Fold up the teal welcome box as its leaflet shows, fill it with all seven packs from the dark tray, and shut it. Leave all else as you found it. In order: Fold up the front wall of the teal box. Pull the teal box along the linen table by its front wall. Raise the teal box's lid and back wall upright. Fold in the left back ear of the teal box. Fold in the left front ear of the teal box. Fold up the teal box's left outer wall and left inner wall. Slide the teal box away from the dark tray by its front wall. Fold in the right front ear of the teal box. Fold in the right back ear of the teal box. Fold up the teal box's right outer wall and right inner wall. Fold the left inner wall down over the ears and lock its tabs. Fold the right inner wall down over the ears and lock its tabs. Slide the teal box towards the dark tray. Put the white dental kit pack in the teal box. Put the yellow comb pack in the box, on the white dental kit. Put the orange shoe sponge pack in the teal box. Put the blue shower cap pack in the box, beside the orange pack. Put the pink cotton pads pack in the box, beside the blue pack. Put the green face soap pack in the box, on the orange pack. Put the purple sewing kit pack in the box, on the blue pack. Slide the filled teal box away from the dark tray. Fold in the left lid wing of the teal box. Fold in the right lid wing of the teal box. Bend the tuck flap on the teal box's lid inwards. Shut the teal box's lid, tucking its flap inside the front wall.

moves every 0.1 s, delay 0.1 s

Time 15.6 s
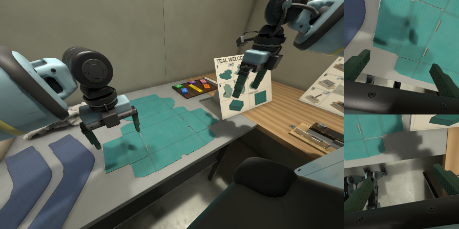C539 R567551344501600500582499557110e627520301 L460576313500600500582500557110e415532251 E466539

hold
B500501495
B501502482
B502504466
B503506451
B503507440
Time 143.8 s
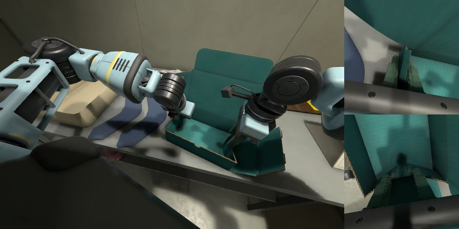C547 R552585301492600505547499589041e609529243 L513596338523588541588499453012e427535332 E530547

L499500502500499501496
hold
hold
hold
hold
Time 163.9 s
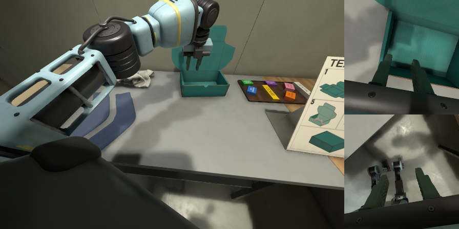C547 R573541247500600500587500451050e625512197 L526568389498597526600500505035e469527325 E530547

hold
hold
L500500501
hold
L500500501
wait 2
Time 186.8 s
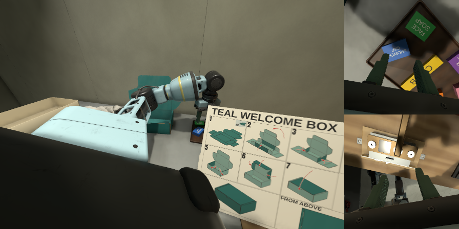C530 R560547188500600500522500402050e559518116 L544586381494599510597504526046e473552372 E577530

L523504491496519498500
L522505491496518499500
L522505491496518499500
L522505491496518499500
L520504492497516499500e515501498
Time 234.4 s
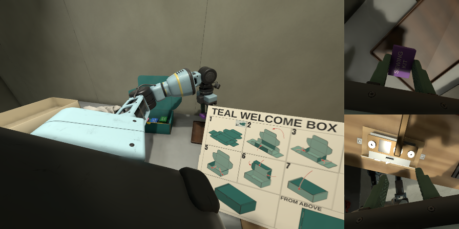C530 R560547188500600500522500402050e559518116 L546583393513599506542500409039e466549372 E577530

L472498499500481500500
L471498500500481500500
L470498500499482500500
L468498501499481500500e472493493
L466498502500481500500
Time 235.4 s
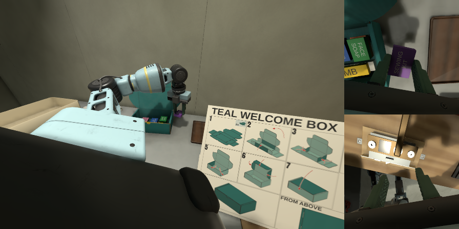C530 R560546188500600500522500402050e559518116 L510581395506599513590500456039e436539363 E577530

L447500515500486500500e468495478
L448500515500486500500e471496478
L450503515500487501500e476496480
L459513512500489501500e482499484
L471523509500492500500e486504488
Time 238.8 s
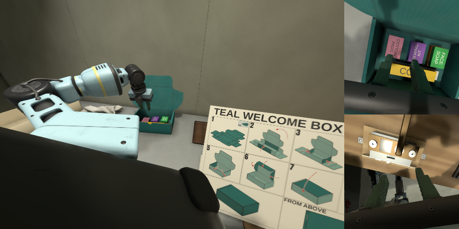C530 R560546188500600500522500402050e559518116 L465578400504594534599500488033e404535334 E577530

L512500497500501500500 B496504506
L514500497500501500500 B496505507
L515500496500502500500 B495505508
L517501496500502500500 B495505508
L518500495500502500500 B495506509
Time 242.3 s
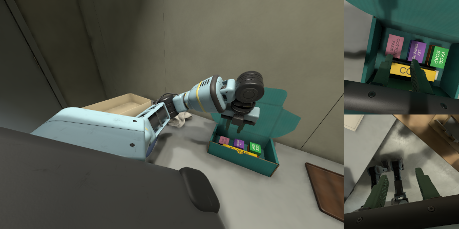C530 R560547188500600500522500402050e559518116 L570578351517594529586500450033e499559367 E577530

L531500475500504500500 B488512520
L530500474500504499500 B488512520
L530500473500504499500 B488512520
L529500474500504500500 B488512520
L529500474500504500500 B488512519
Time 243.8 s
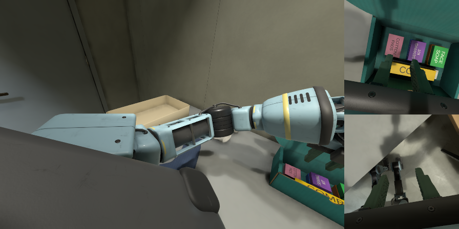C530 R560546188500600500522500402050e559518117 L615578308523594525574500432033e543555333 E577530

L518500478500503500500 B491509514
L517499478500503499500 B492508514
L516500479500503499500 B492508513
L515501481500503500500 B492508512
L514500481500502500500 B493507512
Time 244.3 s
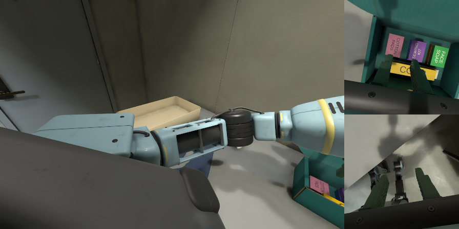C530 R560546188500600500522500402050e558518116 L624578296524594524570500428033e549553320 E577530

L513499482500502500500 B494507511
L513500483500502500500 B494506510
L511501485500502499500 B494506509
L509500486500502499500 B495505509
L509499487 B495505508
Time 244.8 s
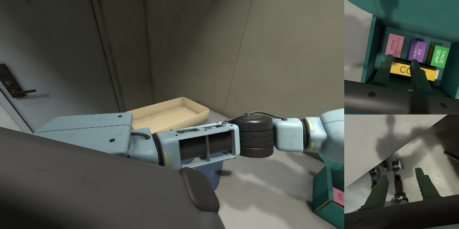C530 R560546188500600500522500402050e559518116 L631578287525594523567500426033e553550310 E577530

L509500488500501500500 B496505508
L507500489500502500500 B496504507
L506500491 B497503506
L505500492 B497503504
L505500493 B498503504
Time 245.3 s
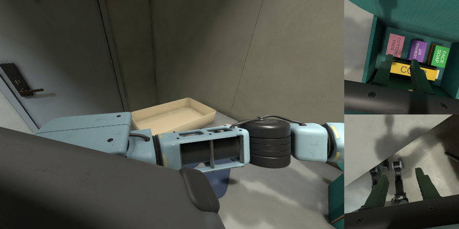C530 R560546188500600500522500402050e559518116 L635578282526594522565500424033e555548302 E577530

L504500495500501500500 B498502503
L502500497 B498501502
L501500497
L501500498 B500501501
hold
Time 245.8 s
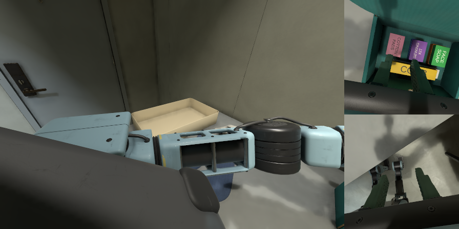C530 R560546188500600500522500402050e559518116 L637578279526594522565500424033e556547299 E577530

hold
hold
hold
hold
hold
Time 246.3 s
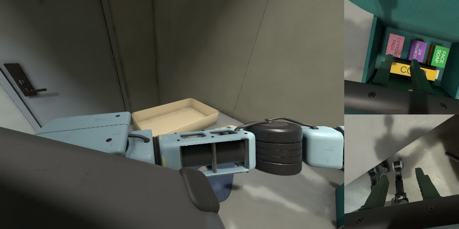C530 R560546188500600500522500402050e559518116 L637578279526594522565500424033e555547299 E577530

E494501
E475503
E446507
E413511
E383515
E362518
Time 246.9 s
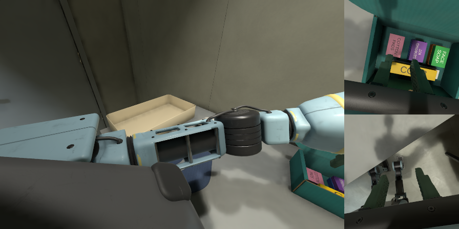C532 R571546208500600500551500414050e592517139 L615577319518594529585500448033e531547312 E559532

E352519
E353519
E365518
E388515
E420511
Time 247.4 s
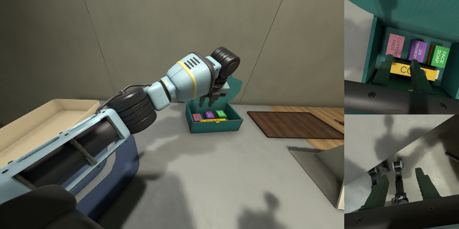C538 R567544262500600500596500472050e630515226 L524576373493594533598500520033e468545311 E516538

E454506
hold
hold
hold
hold
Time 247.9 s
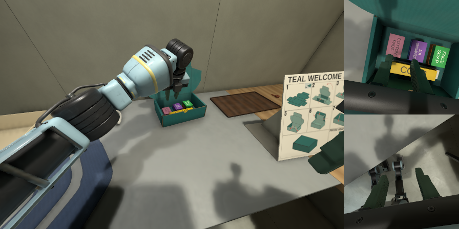C539 R561543272500600500599500488050e629515246 L501575374488594532593500536033e455544304 E507539

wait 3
Le499494501
Le495489500
L500499500e495485500
Le496487499
Le497487499
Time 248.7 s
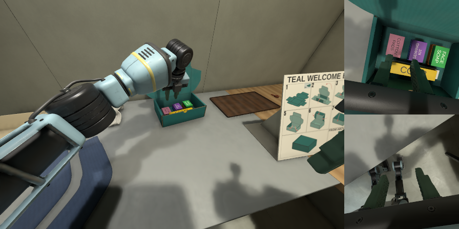C539 R562543272500600500599500488050e629515246 L501575374488594532593500536033e454539304 E507539

Le498486499
Le498488499
hold
hold
hold
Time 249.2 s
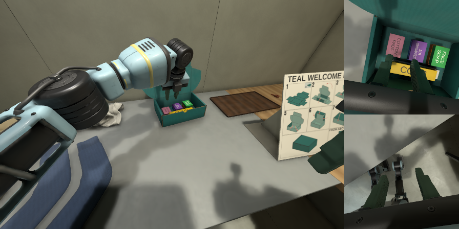C539 R561543272500600500599500488050e629515246 L501575374488594532593500536033e453534304 E507539

hold
hold
L491502502502500501505
L480504503504500502500e474500503
L469506505506500502500e463500504
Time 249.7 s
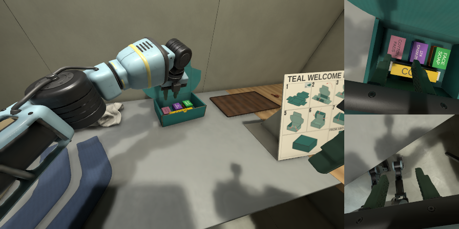C539 R561543272500600500599500488050e629515246 L498575375487593534593500536038e451534304 E507539

L463507506507500503500e459501502
L464512508507500503500
L470517509505500502500
L482525509503500501500
L492529509
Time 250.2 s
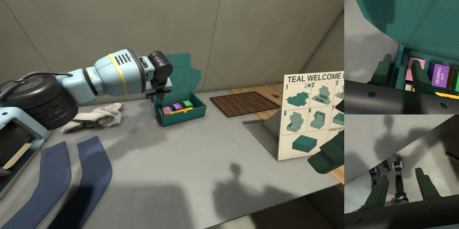C539 R561543272500600500599500488050e629515246 L480584379483588544593500536038e431538305 E507539

L497530508
L498529508500500500492
L498524507
L498517505
L499509502
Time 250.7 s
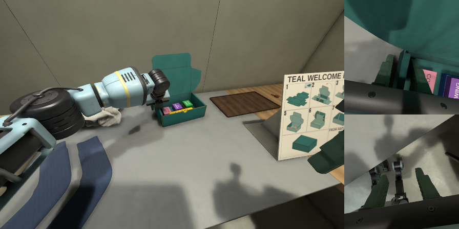C539 R561543272500600500599500488050e629515246 L479598383483588544593500536030e433546306 E507539

Le500499500
hold
L500499500500500500477
hold
hold
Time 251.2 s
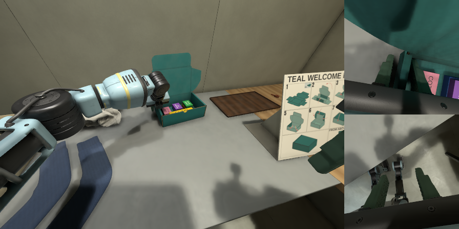C539 R561543272500600500599500488050e629515246 L479598383483588544593500536015e433546306 E507539

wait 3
L500500500500500500497
L500500500500500500497
L500500499
L500500490500502500500
L501500479500505501500
L501500468500508501500e472496496
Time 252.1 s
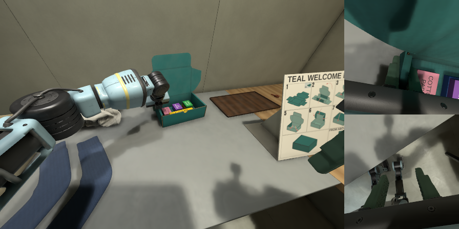C539 R561543272500600500599500488050e629515246 L479598380484588545594500534009e428546305 E507539

L501500461500510500500e467495494
L501500457500511500500e470496494
L502500457500511500500e473496493
L502500457500511500500
L503500457499510501500
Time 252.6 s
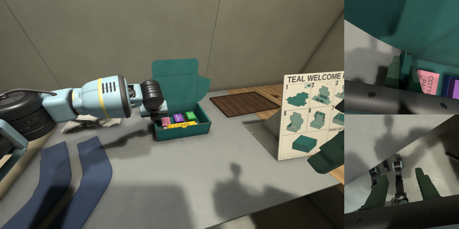C539 R561544272500600500599500488050e629515246 L480599358493588547599500515009e413544302 E507539

L503500457499510501500
L504500457500510500500
L504500458500510500500e487498495
L504500460500510500500e491496496
L504500469500508500500
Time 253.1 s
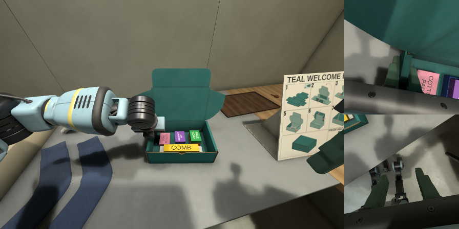C539 R562544272500600500599500488050e629515246 L482599337501588547600500498009e406544300 E507539

L502500479500505500500
L501501489
hold
hold
L501500500500501501500
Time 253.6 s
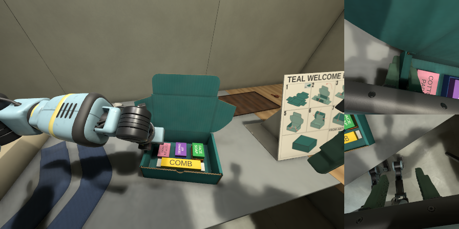C539 R561543272500600500599500488050e629515246 L483598327505588547600500490009e404544299 E507539

hold
hold
R495507504503500500500 L499500500500500500524
R489516509506500499500 L499498500
R483525515509500499500 L499490495
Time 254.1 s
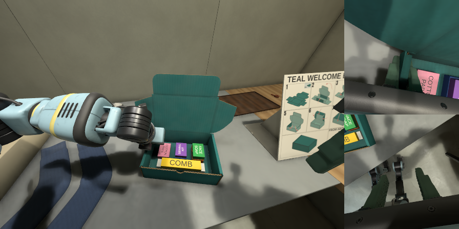C539 R561544273500600502599501488050e629515247 L483598327505588547599500490016e404543299 E507539

R478531519512499499483 L499481490
R476535521514499499500 L499471485
R475536522515499499500 L498464482500500500540e497479497
R474537523515499499500e481504524 L495463482498502498540e490478492
R474537522515500499500 L491465485496505496533e481482487
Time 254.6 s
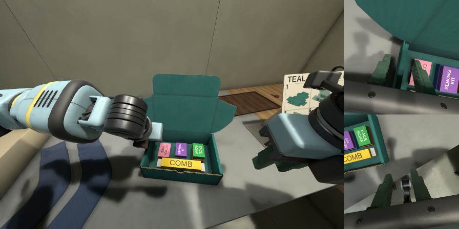C539 R548562284503597526599500490033e621517259 L482584320505588547599500489054e402534297 E507539

R474537522515500499500 L488468490494509493500e471490482
R477537521513499499500 L485475494492511492500
R485534520509499500500 L484476497491512490500
R493532518504500500500 L484477497491513490500
R499530517502500500500 L484476497491513490500
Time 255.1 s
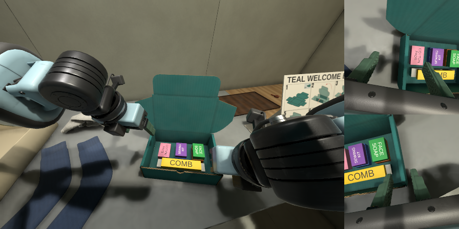C539 R537583295504589546600500491033e611525272 L475569316526591532594483472080e385534286 E507539

R501528516 L485477498491513490500
R502523513 L487478502491512491500
R501517509500500500474e501508502 L490479508491512491500
R501509505 L496481518491512490500e502502502
R500503502 L500483528491512489500e511502511
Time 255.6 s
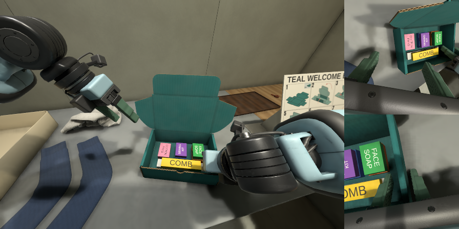C539 R537594302504588547600500491026e611532274 L468558316545588511583463457080e379536280 E507539

L506486535492511490500
L509491538493510492500
L508494531495507494500
R500500500500500501497 L505496520497505496500
R500500500500500501497 L502498510
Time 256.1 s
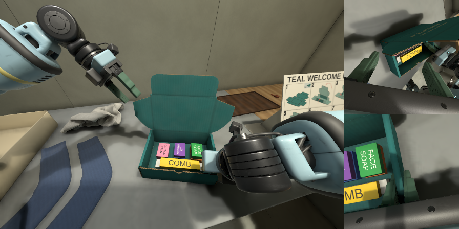C539 R537595302505588547600499491009e610532274 L471551334560579488565443449080e390538291 E507539

R500500500500500501497
R500500500500500500497 L500500500500499500500
L500500500
hold
R500500500500500501500
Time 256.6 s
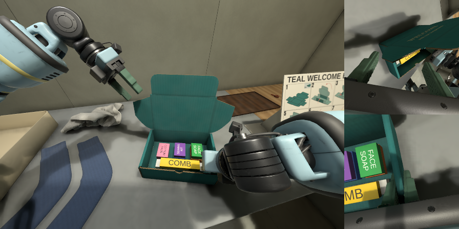C539 R538595302505588547600499491009e610532274 L471550336561578487564442449080e391538291 E507539

hold
hold
L507508497501500500500
L514518495
L518524493502500500500
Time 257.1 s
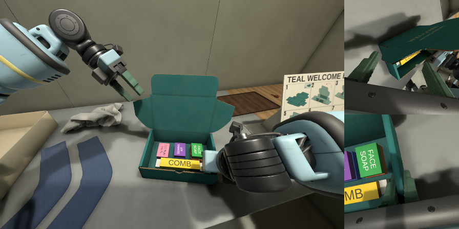C539 R538595302505588547600500491009e611532274 L473553335561578488564443449080e391539291 E507539

L519525493503499500500e499507500
L515520495501494500500
L510513497499489500500
L504506499497485500500
L501502499496482500480
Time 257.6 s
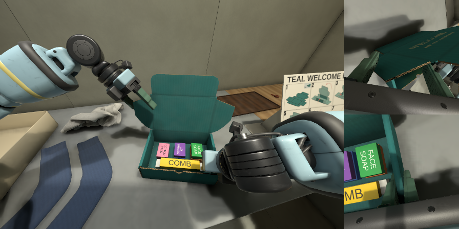C539 R538595302505588547600500491009e611532274 L481563333561579497571443459080e389543290 E507539

L499499498497481499500
L499499496498481499500
L500499495497481499500
L500498495497481499500
L501498495498481499500e493490493
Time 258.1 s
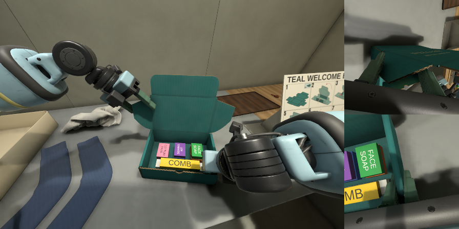C539 R538595302504588547600500491009e611532274 L481563331561578514579440489060e384541286 E507539

L502499494499482500500
L506500489501486502500
L511501485503491504500
L518503482505499506500
L524504481507506508500
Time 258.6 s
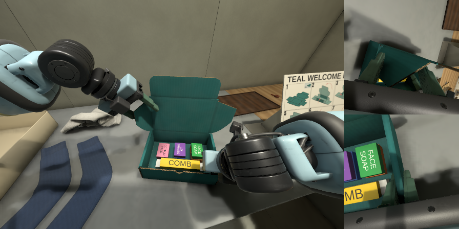C539 R538595302504588547600500491009e611532274 L485563324552580529583444503060e385536286 E507539

L529505485508510509500
L531507491509511510500
L531507500510511509500
L528506508510510507500e530493515
L522505515508507504500e522494510
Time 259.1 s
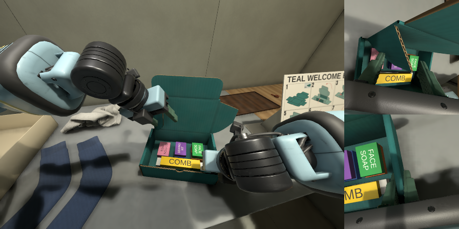C539 R538595302505588547599500490009e611532274 L500566322544583535590461479060e400531296 E507539

L514503518506504502500e513501507
L508503519506502501500e509504505
L506503517507501500500e504504503
L503502510505501499500e501503501
hold
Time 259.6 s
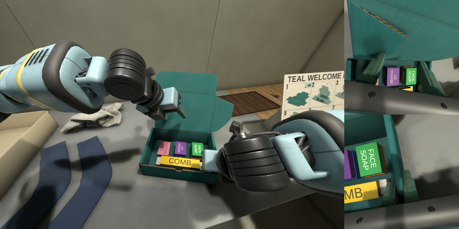C539 R538595302505588547599499489009e610532274 L505567330544580541589465472060e405532298 E507539

hold
hold
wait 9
L500500499500500500500
L498499491497500500500
L494498481494500501500
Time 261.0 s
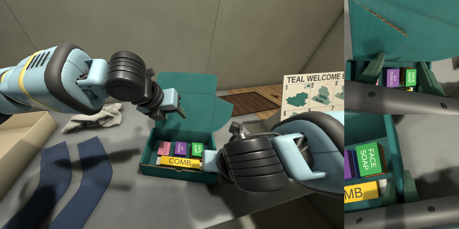C539 R538596302505588547599499490009e610532274 L505568329544579541589465472060e405532298 E507539

L487496476490500501500
L480495476487500501500
L475496477486500501500
R499500500500500501524 L474498477487501501500e480499488
L477503470493500502500e480497487
